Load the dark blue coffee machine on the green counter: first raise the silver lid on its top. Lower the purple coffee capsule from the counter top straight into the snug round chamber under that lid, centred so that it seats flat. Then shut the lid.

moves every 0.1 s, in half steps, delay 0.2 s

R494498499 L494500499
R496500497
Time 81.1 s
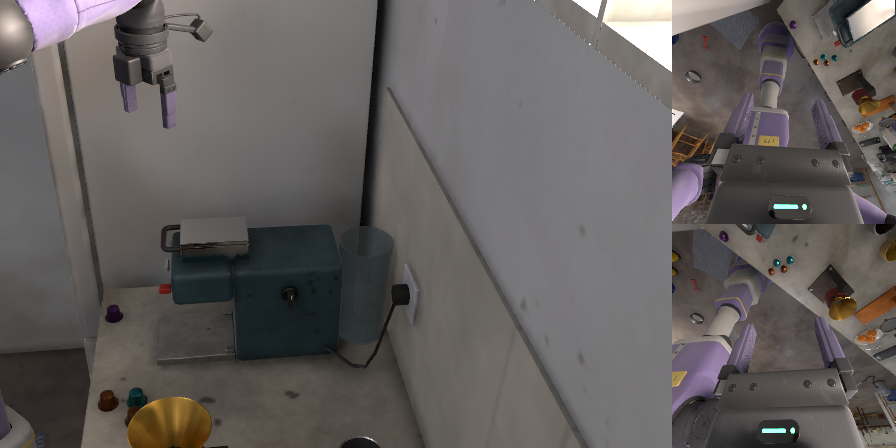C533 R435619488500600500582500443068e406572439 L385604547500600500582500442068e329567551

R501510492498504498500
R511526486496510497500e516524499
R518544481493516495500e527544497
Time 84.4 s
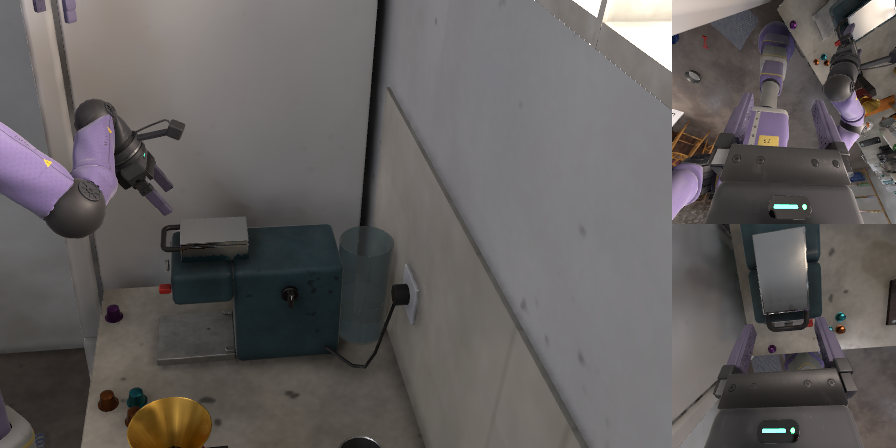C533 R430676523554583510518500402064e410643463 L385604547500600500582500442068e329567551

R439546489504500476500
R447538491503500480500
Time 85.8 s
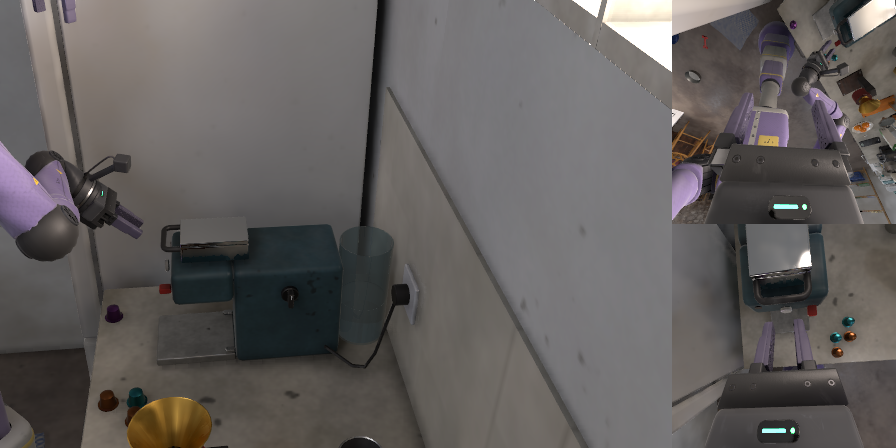C533 R418692520575565513517500402022e400653462 L385604547500600500582500442068e329567551

R532526506503500492500
R524504504
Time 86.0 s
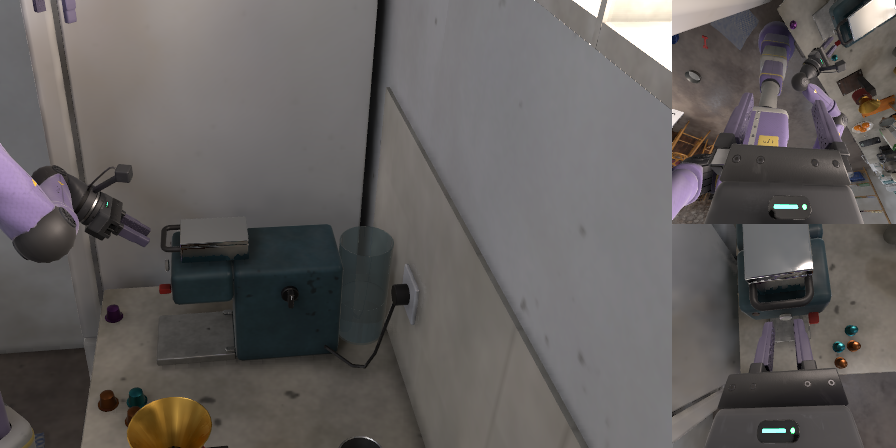C533 R422696521579559514517500401022e399653463 L385604547500600500582500442068e329567551

R512480502
R508452499499500504500e525480498
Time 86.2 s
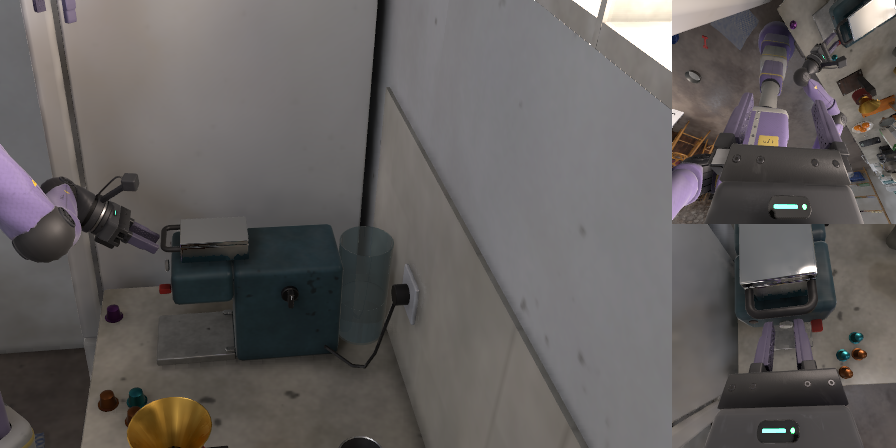C533 R425699522581557514517500401022e399653463 L385604547500600500582500442068e329567551

R510430500499500508500e533472498
R522416504498500510500e537468498
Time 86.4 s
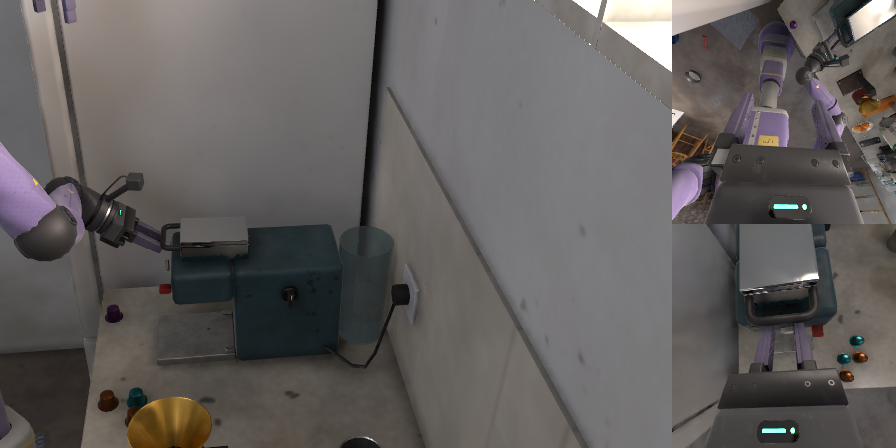C533 R426695522580558514517501402022e401651462 L384604547500600500582500442068e329567551

R535408506498500510500
R549410509499500508500
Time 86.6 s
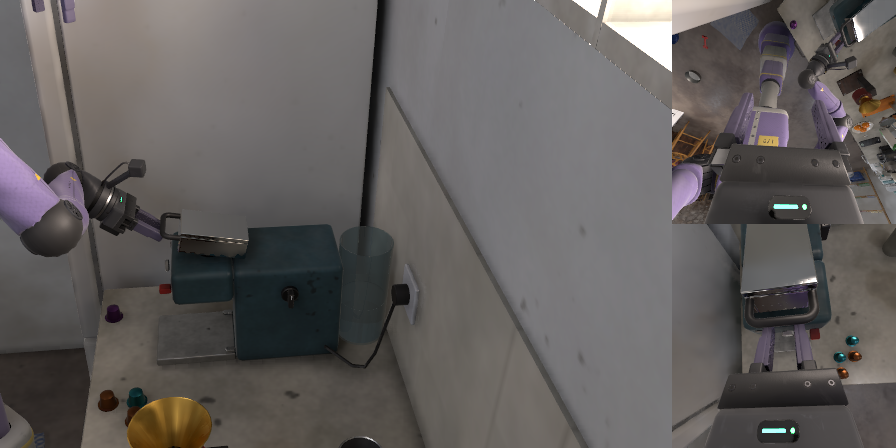C533 R427687522578561514517501402022e405648462 L384604547500600500582500442068e329567551

R559416508497500508500
R569426510496502510500
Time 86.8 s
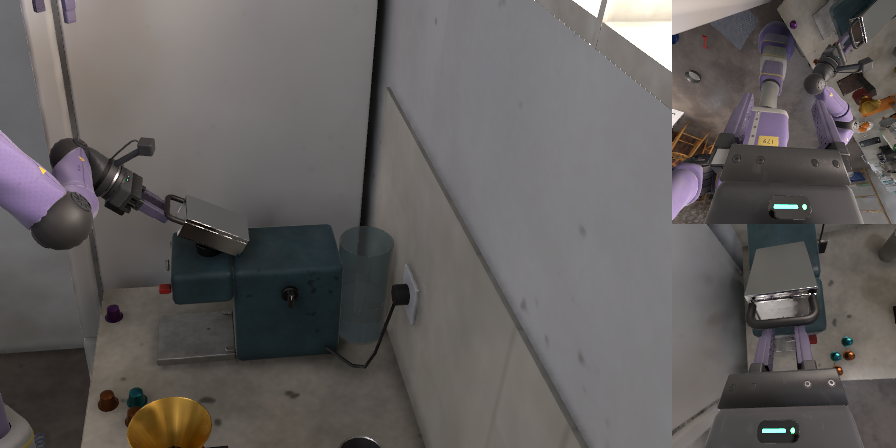C533 R432677523575564514518501402022e410643462 L385604547500600500582500442068e329567551

R577438513498502510500
R577452513499500508500
